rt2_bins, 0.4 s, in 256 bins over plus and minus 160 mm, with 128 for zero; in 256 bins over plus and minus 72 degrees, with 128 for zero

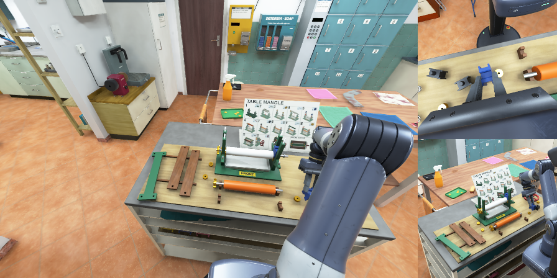R 431 -198 80, -50 5 -86, -5 99 9, 24. Base. Camera 25 164 662, 75 10 -66, 14 -99 0

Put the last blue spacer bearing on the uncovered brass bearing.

0 149 182 170 144 98 183 222 128 128 128
